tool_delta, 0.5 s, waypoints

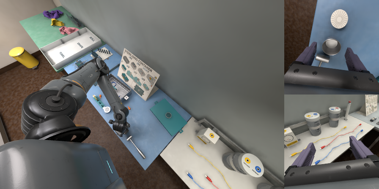R 275 647 -270, 94 35 4, 12 -21 -97, 94. L -137 871 119, 0 100 0, 61 0 80, 78. Base. Head 57 64. Camera 927, 0 89 45, 100 0 0

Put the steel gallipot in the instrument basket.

R500500500 L501500526499501500460 B500500500 E500500
